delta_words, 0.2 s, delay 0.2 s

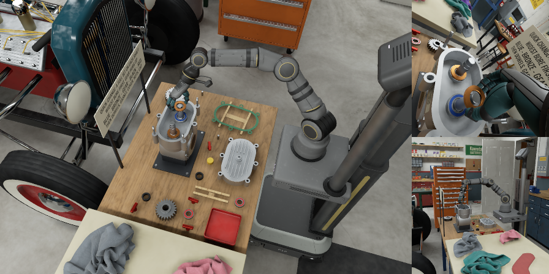R -97 1043 864, 1 100 1, -83 2 -56, 43, tips 12 12 104, 18 68 105, 3 67 105. Base. Camera 2028, 1 83 56, 100 -1 0

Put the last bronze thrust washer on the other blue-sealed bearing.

R down 51 close 15t501514498i500491499m500494499 B500500500
